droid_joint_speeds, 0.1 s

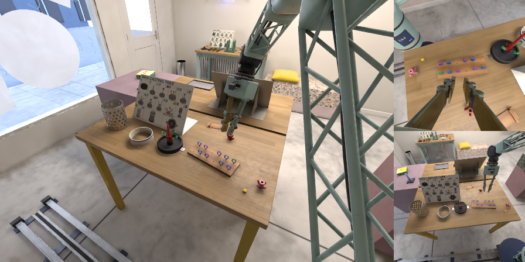R joints 0 38 90 14 69 -134, 767 72 151, -28 22 -93, 79 61 -9, 27. Torso joints 56. Base. Camera 67 211 651, 81 1 -59, 2 -100 0

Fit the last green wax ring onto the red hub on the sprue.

[0.22, 0.03, 0.24, 0.05, 0.04, -0.88, 0.85, 0.000, 0.000, 0.000, 0.00]
